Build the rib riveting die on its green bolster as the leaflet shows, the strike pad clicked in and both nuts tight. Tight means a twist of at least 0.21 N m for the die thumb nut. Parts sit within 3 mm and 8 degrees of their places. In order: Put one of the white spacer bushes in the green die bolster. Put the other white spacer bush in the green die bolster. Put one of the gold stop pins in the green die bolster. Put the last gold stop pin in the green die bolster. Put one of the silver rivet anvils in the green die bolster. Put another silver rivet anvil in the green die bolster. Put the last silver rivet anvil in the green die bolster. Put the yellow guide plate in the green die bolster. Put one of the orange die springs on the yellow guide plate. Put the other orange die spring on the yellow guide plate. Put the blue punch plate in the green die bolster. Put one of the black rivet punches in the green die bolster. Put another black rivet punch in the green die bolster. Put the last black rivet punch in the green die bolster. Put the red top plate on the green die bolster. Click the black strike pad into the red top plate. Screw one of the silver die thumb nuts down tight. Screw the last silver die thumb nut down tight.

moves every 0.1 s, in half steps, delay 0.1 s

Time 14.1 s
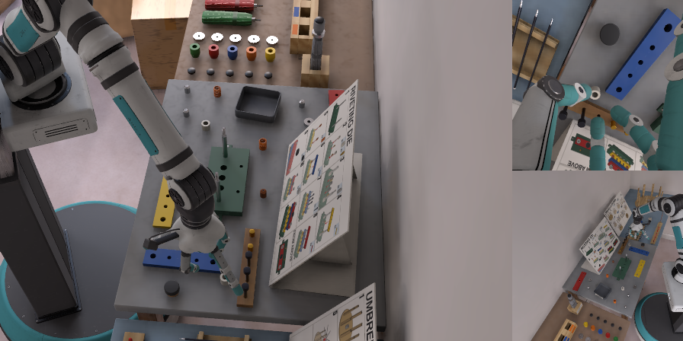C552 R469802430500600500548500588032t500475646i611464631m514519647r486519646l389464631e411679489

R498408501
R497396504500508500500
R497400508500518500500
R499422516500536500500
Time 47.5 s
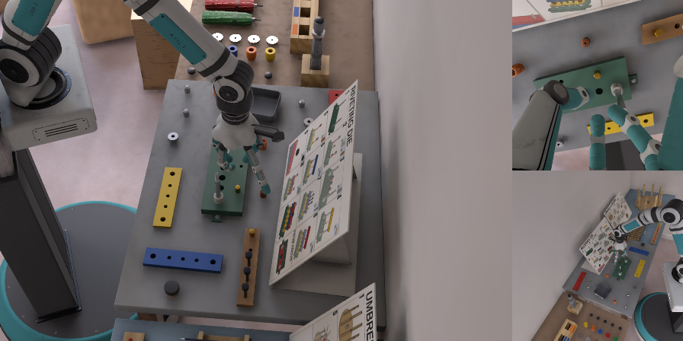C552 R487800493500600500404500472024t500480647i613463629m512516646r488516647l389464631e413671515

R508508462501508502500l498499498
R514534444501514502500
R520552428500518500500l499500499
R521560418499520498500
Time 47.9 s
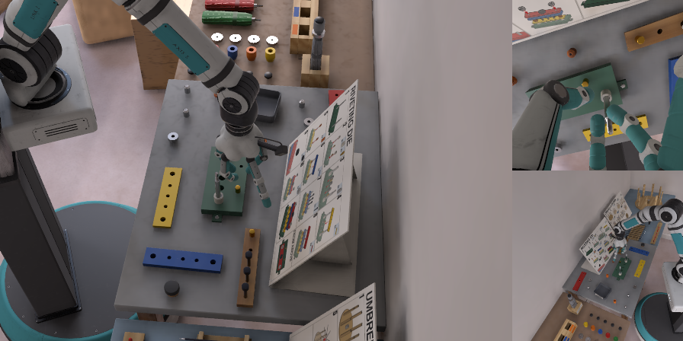C552 R490805482499600500402499482023t500480647i613463629m511515646r488516647l387463629e418676509

R520562416499520498500
R519558421499518498500
R516554434499516498500
R509544460499510498500
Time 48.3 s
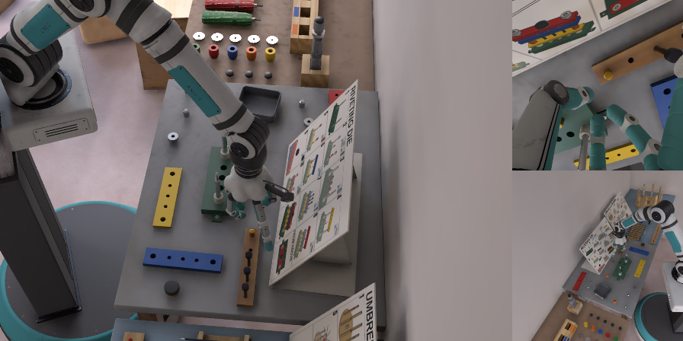C552 R494818465500600501400500496023t500480647i613463629m511515646r488516647l387463629e428686499

R503534483
R500516496497502499500
R497504499
hold
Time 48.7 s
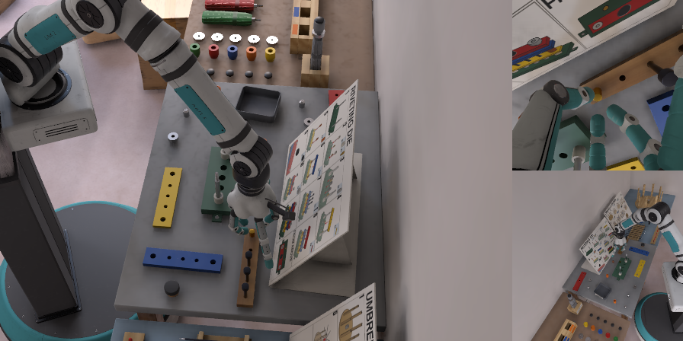C552 R495823463500600500400500498023t500480647i613463629m511515646r488516647l387463629e430689497

hold
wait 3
R497496504
hold
hold
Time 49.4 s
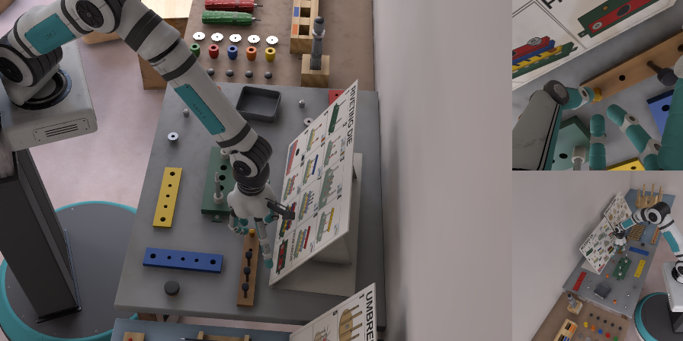C552 R495823463500600500400500498023t500480647i613463629m511515646r488516647l387463629e430689497

hold
R497512499
R497524499
R497528499
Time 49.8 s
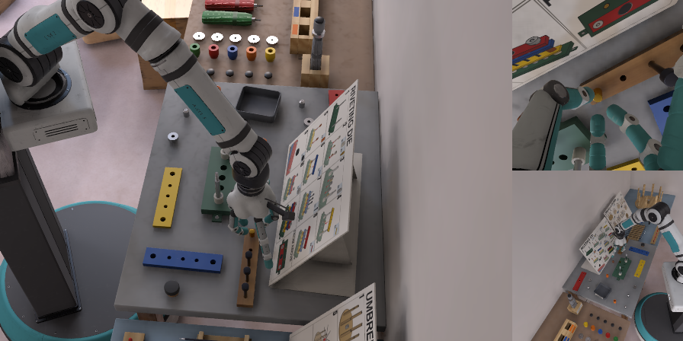C552 R495824463500600500400500498023t500480647i613463629m511515646r488516647l387463629e430690497

R497524499t500502500m499499500r501498500
R497514499t500505500m497496500r503496500
R498504501t500505500r503496500
Rt500505500m497496500r503495500
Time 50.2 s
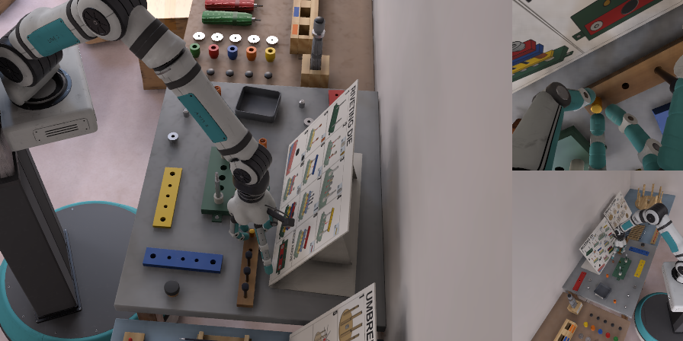C552 R495829463500600500400500498016t500484647i613463629m509513647r490513647l387463629e432693496

Rt500505500m497496500r503495500
Rt500505500m497496500r504495500
Rt500500499r501499499
Rt500504497i499500501m498497497r503496497l502500501
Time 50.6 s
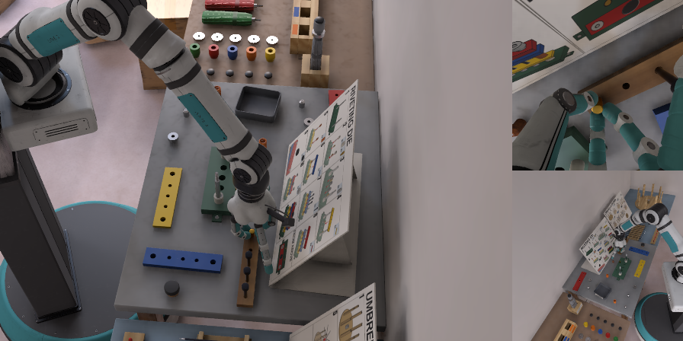C552 R495829463500600500400500498010t500487648i613463629m508510648r492510648l387463629e432693496

Rt500509494i495502504m496494495r505493494l505501505
Rt500512493i494502505m494493494r507492494l506502505
Ri494502505l506502505
Rt500511494i494502505l506502505
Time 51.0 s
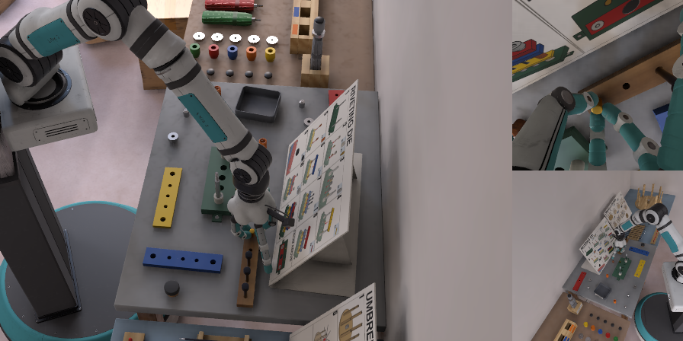C552 R495829463500600500400500498008t500488646i607465634m507509646r493509647l393465634e432693496

Ri494502505m495493495r506492495l506502505
Ri494502504l506502504
R498494501i494502504l506502504
R498480501i493502504l506502504
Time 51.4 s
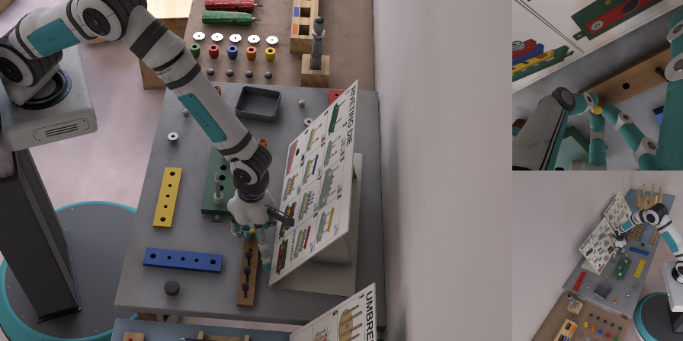C552 R495829463500600500400500498008t500488646i600468639m507510646r493510647l400467639e432692496

R498462501i493502504l507502504
R497448504i493502504l506502504
R496440509500498500500i494502503l505502503
R495442521500494500500
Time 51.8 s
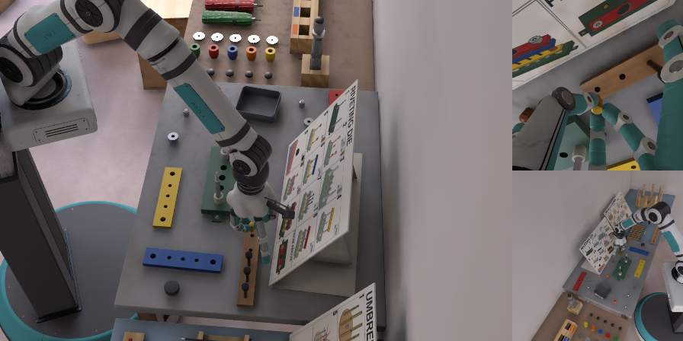C552 R495819464500600500400500498008t500488646i592470643m507509646r493510647l407470644e428687498

R494452537501488502500
R490472565501480502500
R487490589500474500500
R484506606500470500500
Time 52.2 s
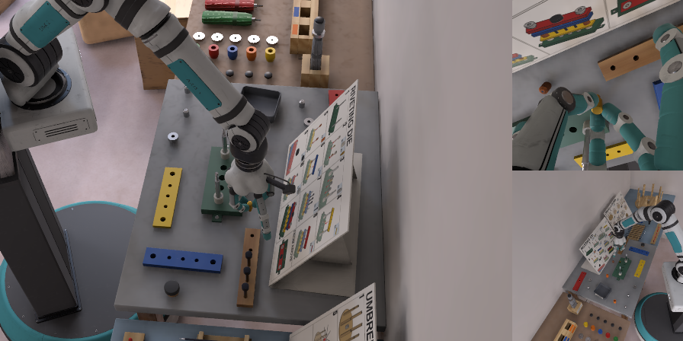C552 R494813474500600500401500487008t500488646i590471644m507509646r493510647l408470644e425682503

R483514614502468499500
R481520615502466499500
R481520613500466500500
R483518600500470500500
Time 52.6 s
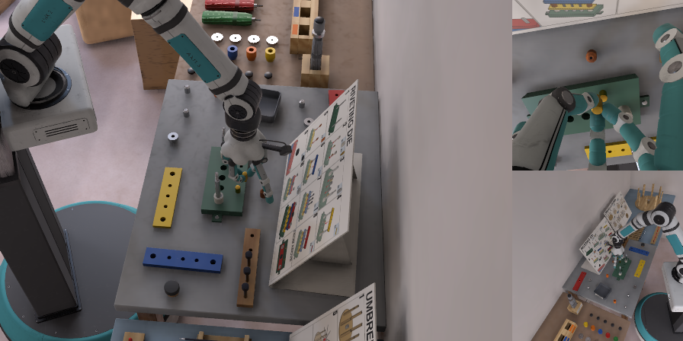C552 R490817501500600499408500460008t500488646i590471644m507509646r493510647l408470644e424678516

R486518583502476499500
R490524552503484501500
R495528525503492501500
R499518507
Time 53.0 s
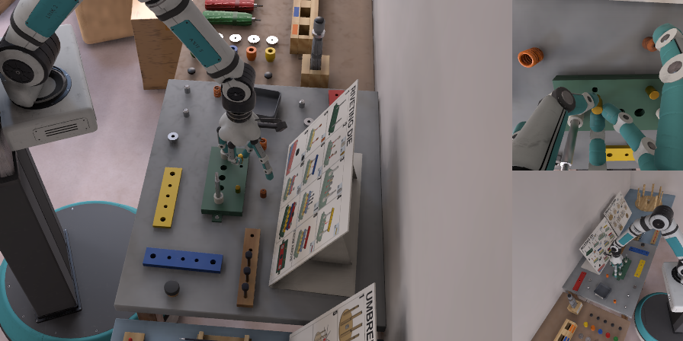C552 R488822514500600500414500448008t500488646i590471644m507509646r493510647l408470644e426679521

hold
hold
hold
hold
hold
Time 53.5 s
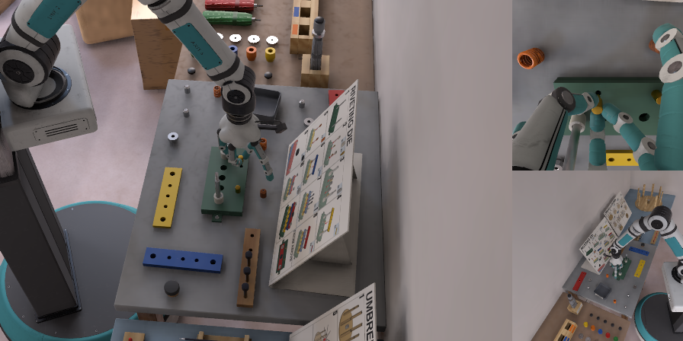C552 R488823514500600500414500448008t500488646i590471644m507509646r493510647l408470644e426679521

hold
R499498498t500510495i499500501r505491494
hold
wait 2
R499502498
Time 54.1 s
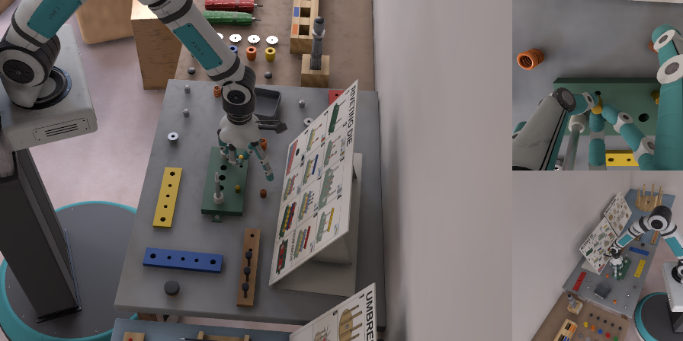C552 R488823514500600500414500448008t500488647i590471645m507509646r493509646l408470644e426680521

R499506498
R497508499
R497508499
R498510501
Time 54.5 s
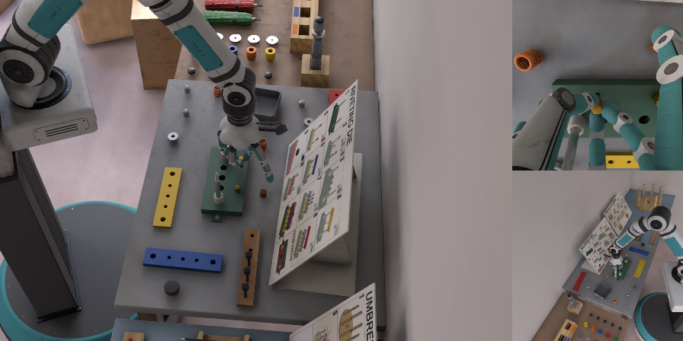C552 R488825514500600500414500448008t500488647i589471645m507509646r493509646l408470644e428680520

R500512500
R499512498
R497508499
R497504499
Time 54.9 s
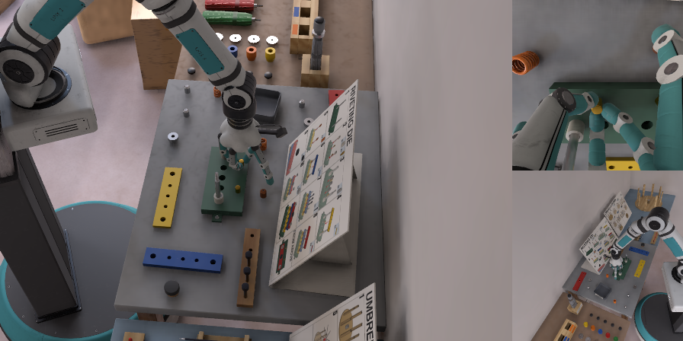C552 R488827513500600500414500448008t500488647i589471645m507509646r493509646l408470644e429682520

hold
hold
hold
Rt500506497m498497498r503496498
Rt500499500m500499500r500499500
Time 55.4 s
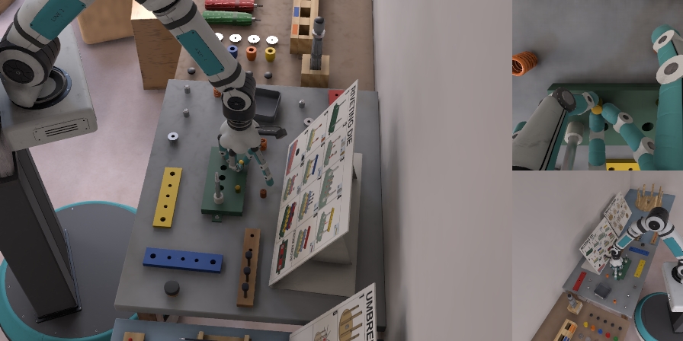C552 R488828513500600500414500448008t500488647i589471645m507509646r492509646l408470644e429682520

Rm500501500r500501500
Rt500499500m500501500
Rm501501499r499501499
Rt500499500
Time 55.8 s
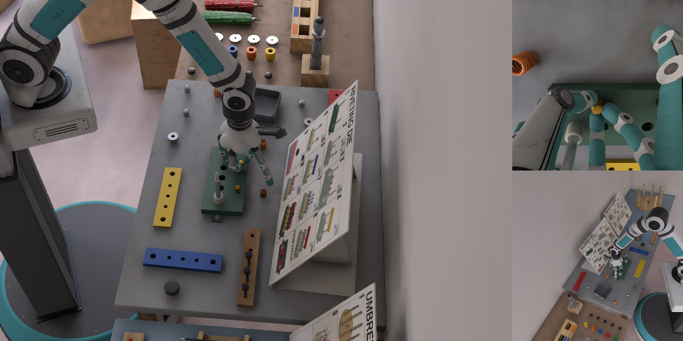C552 R488828513500600500414500448011t500486647i589471645m508511646r492511647l408470644e429682520

Rt500495500i502500499m503504500r496504500l499500499
Rt500493499i512496493m504505500r497505500l489496493
Rt500496500i513496492m503504501l487496492
Ri513496492l487496491
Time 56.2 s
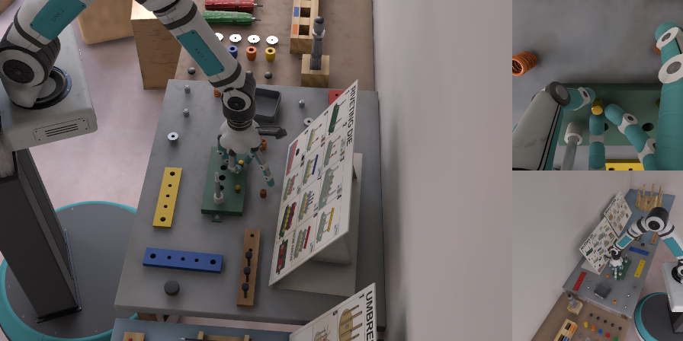C552 R488828513500600500414500448022t500480646i598468640m511515646r489515646l400468639e429682520

Ri512496491l489496491
R498496501i510497492m500501500l491497493
R498486501i507498494
R497470499l497499497
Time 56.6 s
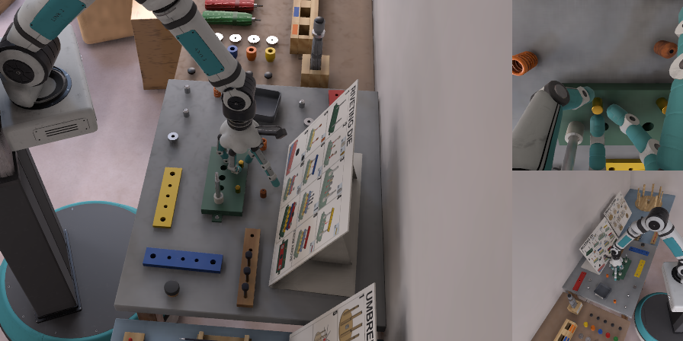C552 R488827514500600500414500448023t500480647i610464631m511516646r488516646l389464630e429681520

R499446498i502499498
R499420498
R500402500
R498398501
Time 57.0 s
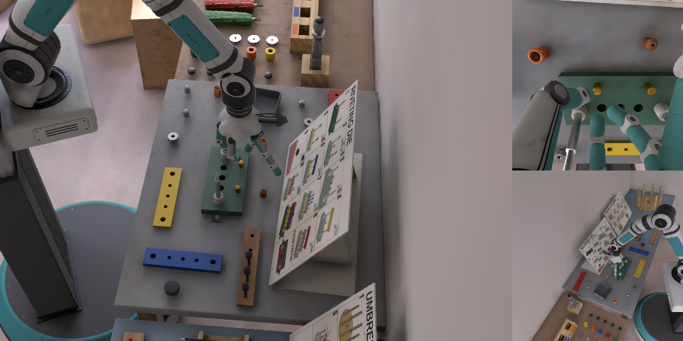C552 R488811513500600500414500448023t500480647i612463629m511516646r488516646l388464629e419674522

R497412504500496500500
R498436510500492500500
R498466523500480500500t500499499m501501500r499501500
R497496544499462503500
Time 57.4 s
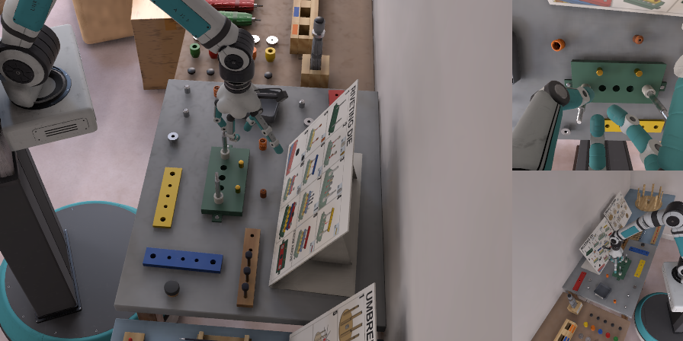C552 R488797516501600500418501442024t500480647i612463629m512516646r488516646l388463629e410669524

R492516560499448503500t500499500
R488524569500438500500
R479524569502434499500
R469526563502434499500
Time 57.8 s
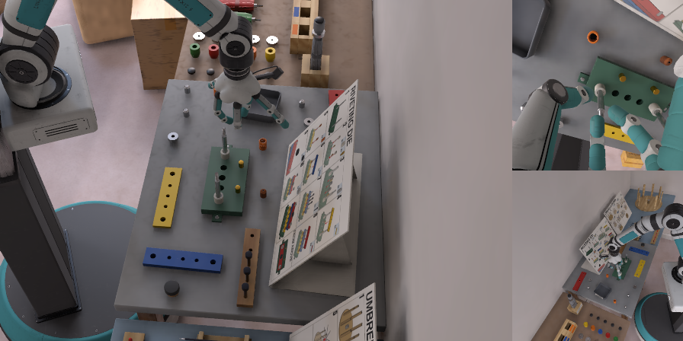C552 R485802530500600499451499413026t500479647i612463629m512517646r487517646l388463629e411670528

R462526557502434499500
R454528555500434500500
R447528551500434500500
R443528547503434501500
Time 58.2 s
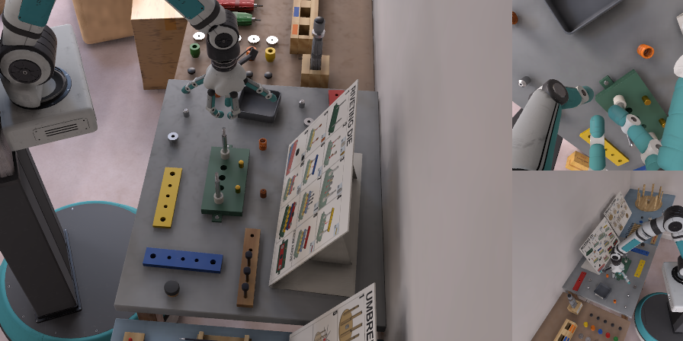C552 R476808543500600499499499400026t500479647i612463629m512517646r487517646l388463629e409669533

R439528544503436501500
R437528543500436500500
R437528543500434500500
R437528543501434502500
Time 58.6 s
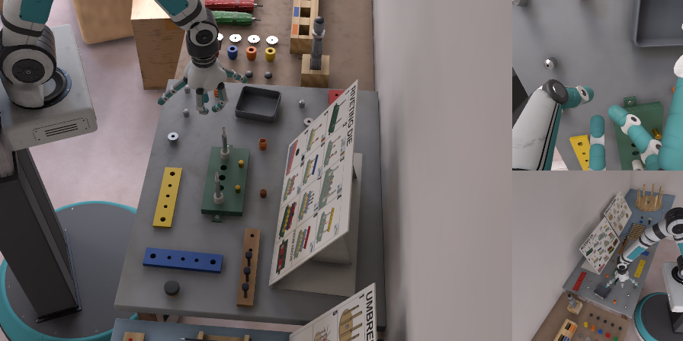C552 R465814551500600499541499409026t500479647i612463629m512517646r487517646l388463629e407668536

R438528542503436501500
R441528539503440501500
R454530530500454500500
R472532516500474500500
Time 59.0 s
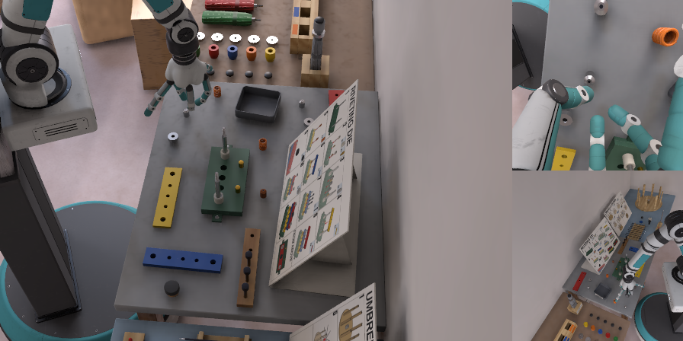C552 R451821561500600499579499439026t500479647i612463629m512517646r487517646l387463629e407669542

R489526505503490501500
R497510499503498501500
R498500496
hold
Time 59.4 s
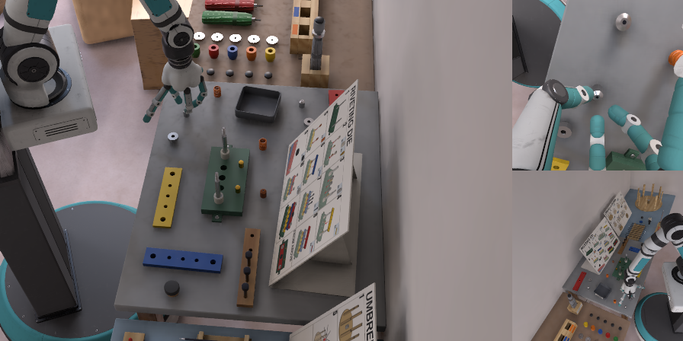C552 R450825562500600500582500443026t500479647i612463629m512517646r487517646l387463629e409670544

R499498498500500500500
hold
hold
R499512498
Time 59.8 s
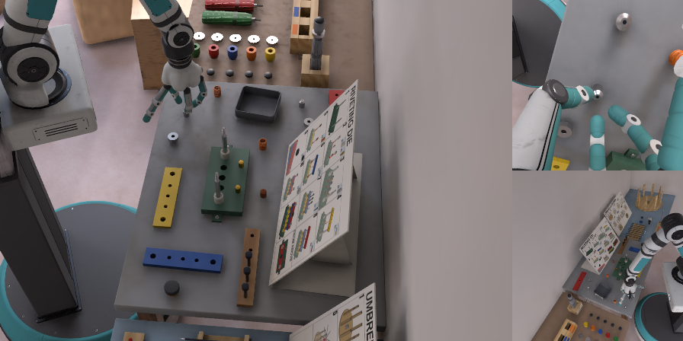C552 R450825562500600500582500443026t500479647i612463629m512517646r487517646l387463629e409670544

R497526499
R498532501
R500528500
R499516498
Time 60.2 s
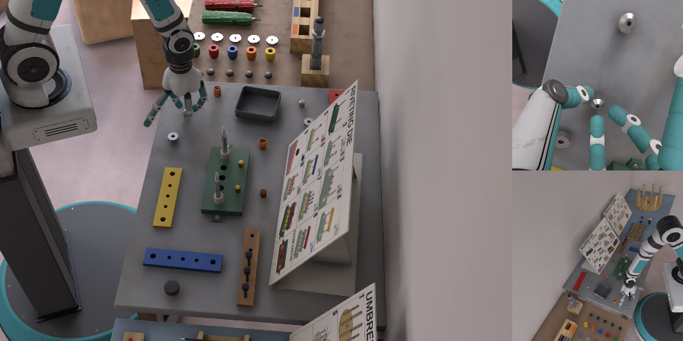C552 R450831562500600500582500443026t500479647i612463629m512517646r487517646l387463629e415674546

hold
hold
Rt500502500m499499500r501499500
Rt500505500m497496500r503497500
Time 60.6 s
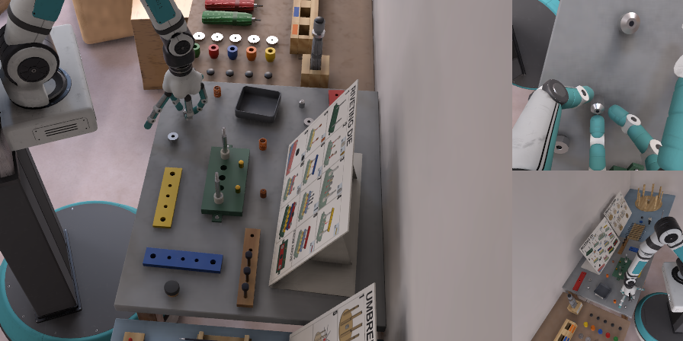C552 R450831562500600500582500443025t500479647i612463629m512517646r488517646l387463629e415674547

Rt500505500
Rt500505500m497496500r503496500
Rt500505500m497496500r503496500
Rt500505500m497496500r503496500
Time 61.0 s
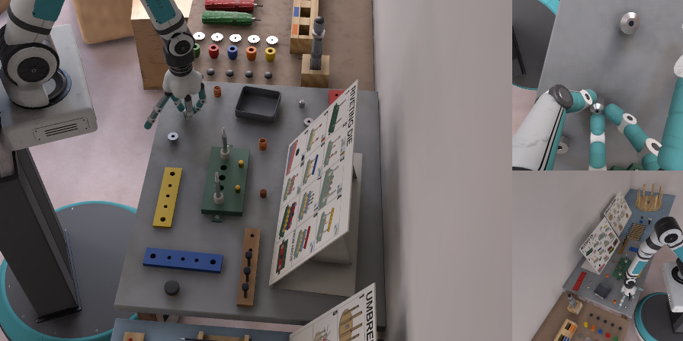C552 R450831562500600500582500443014t500486647i612463629m509513647r491513647l387463629e415674547

Rt500501500m497496500r500499500
Rt500504497i500500501m498497498r502497498l501500501
Rt500509494i496502504m496495495r505494495l503501503
Ri494502505l506502505
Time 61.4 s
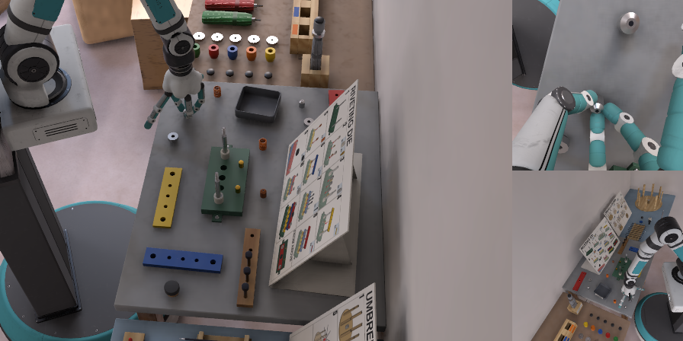C552 R450831562500600500582500443012t500487647i612463630m508511647r491512647l388464630e415674547

Rt500508496i492503507l506502505
Ri494502505m496495497r504494497l506502505
Ri496501503m496494497l506502505
Rl506502504
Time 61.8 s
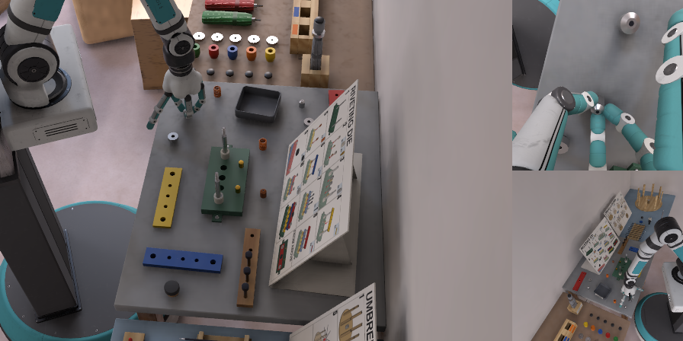C552 R450831562500600500582500443012t500487646i602467639m508512646r492512647l396466636e415674547

R499496498r504493496l506502504
R499482498t500508495m496494496l506502504
R499464494i499500500l507502504
R502448481500496500500t500509495r505493496l507502504
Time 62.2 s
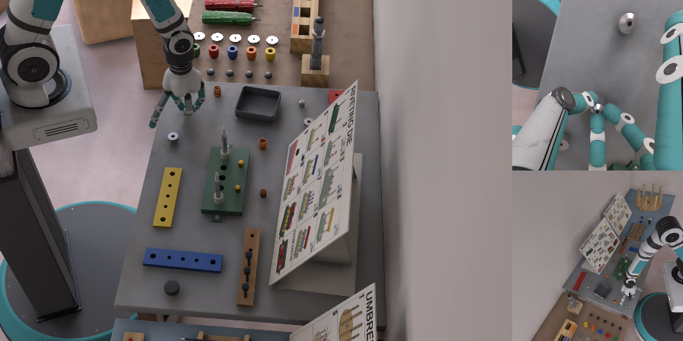C552 R450828562500600500582500443011t500487646i600467640m508511646r491512647l403468641e412672545

R503446462500492500500i498501501l507502504
R507462434500488500500i495502503r505493495l505502503
R510482408500482500500t500510495i494502503m495493496
R513496393500480500500t500510494m495493495r506492494l502501501
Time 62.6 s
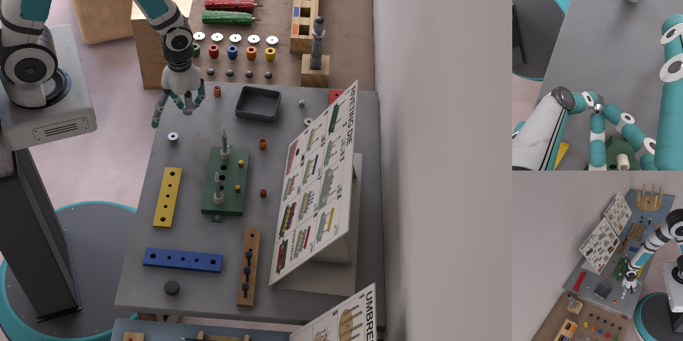C552 R451820552500600500586500449011t500487646i596469642m508511646r492512646l410471645e406668539

R513500388500478500500i496501502r506492495
R517502386498476501500i496501502
R521502386497476499500
R528502387497476499500
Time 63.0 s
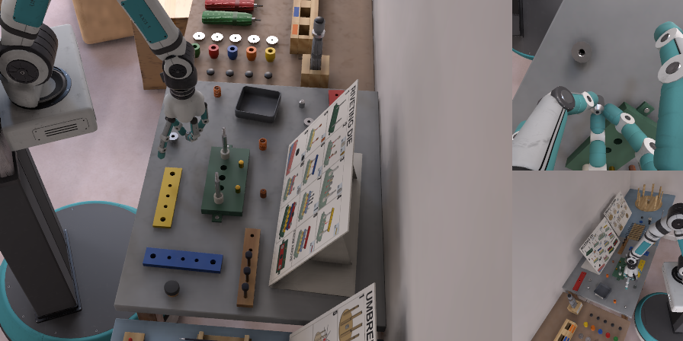C552 R455820525500600501594500466011t500487646i590470645m508511646r492512646l411471645e407668526

R537500392497476499500
R553500401497476499500
R566502413498478501500
R568504430498480501500
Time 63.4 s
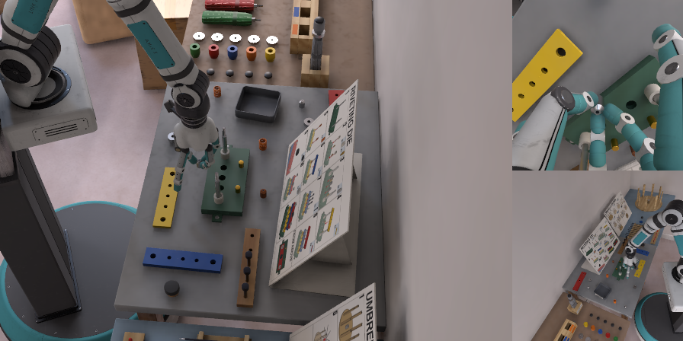C552 R466820504500600501599500483011t500487646i590471645m508511646r492512646l411471645e414672517

R561508447497484499500
R538516470499490498500
R518522487499494498500
R504514496
